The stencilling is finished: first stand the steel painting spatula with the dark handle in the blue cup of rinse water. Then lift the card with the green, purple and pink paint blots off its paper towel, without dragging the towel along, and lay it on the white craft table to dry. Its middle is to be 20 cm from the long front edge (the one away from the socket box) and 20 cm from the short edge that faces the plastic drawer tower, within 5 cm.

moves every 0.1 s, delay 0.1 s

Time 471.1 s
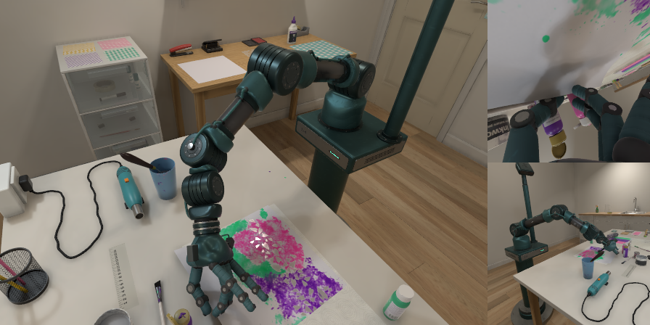C539 R481653325512562423589459481008t500485644i535602630m512511647r488511647l465602629

R503495504t500505500m500495500r500495500
R502496503t500505500m500495500r500495500
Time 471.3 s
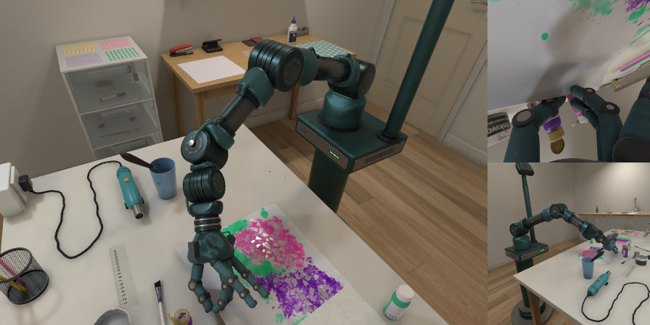C539 R482652326512562423589459481003t500487644i535602630m512509647r488508647l465602629

R501498502t500505500m500495500r500495500
Rt500505500m500494500r500495500
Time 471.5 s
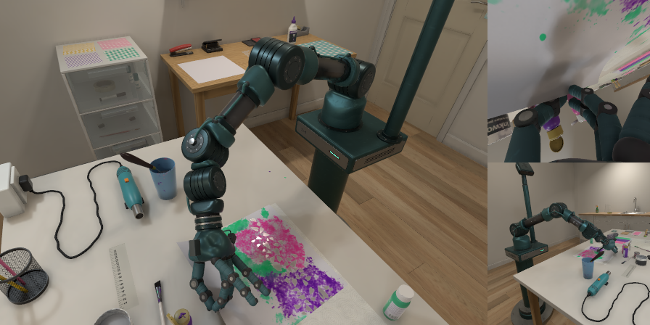C539 R482651327512562423589459481000t500489645i535602630m512507647r488506647l465602629

Rt500505500m500494500r500495500
Rt500506500m500494499r500496500
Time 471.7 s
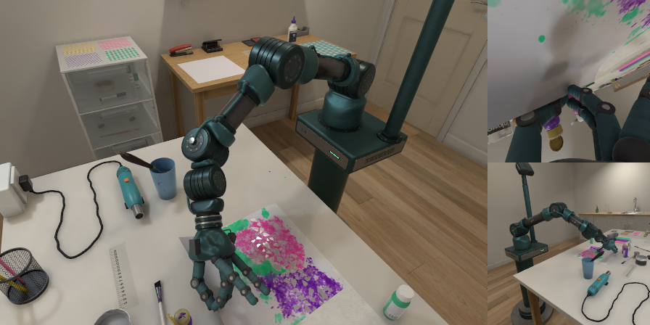C539 R482651327512562423589459481000t500490645i535602630m512505648r488503647l465602629

Rt500506500
Rt500507499
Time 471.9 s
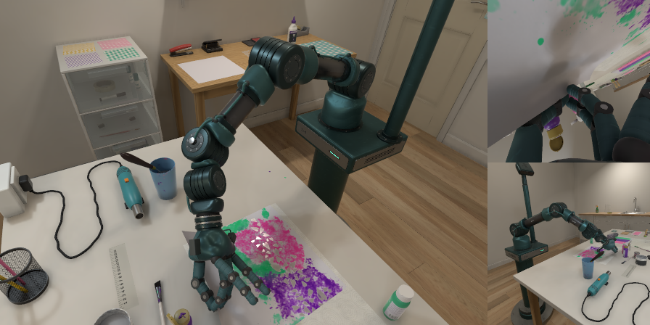C539 R482651327512562423589459481000t500491646i535602630m512505648r488502647l465602629

Rt500508496i500499500m500490496r500493497l500498502
Rt500514493i500496503m500486494r500488495l500495505
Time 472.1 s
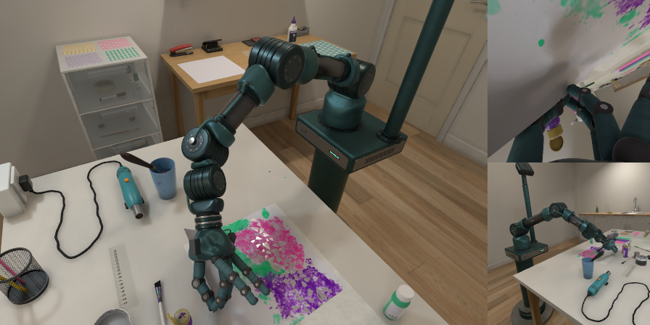C539 R482651327512562423589459481000t500492646i535602630m512505649r488502648l465602629

Rt500518490i500493505m500482491r500485492l500494505
Ri500494505l500494505
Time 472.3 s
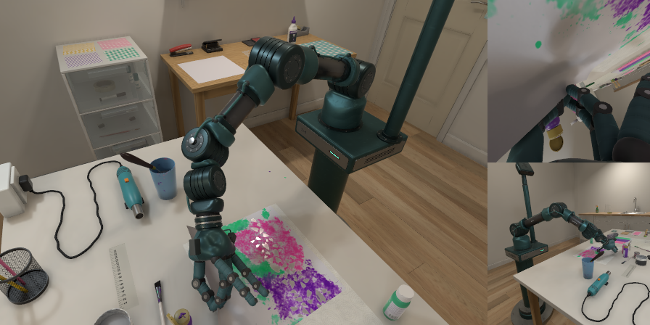C539 R482651327512562423589459481000t500493645i535595635m512503648r488501647l465599632

Ri500496503l500494505
Ri500498502l500494505
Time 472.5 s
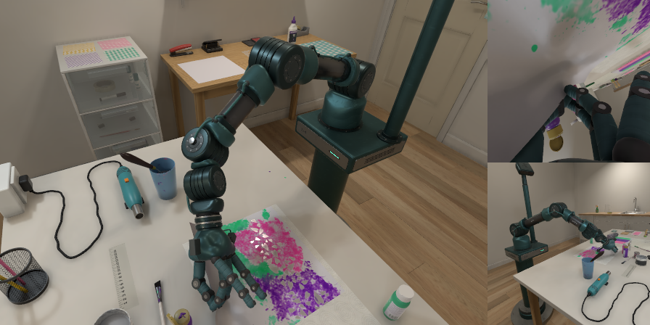C539 R482651327512562423589459481000t500494644i535592638m512501647r488500647l465596635

Ri500498501l500493505
Ri500498501
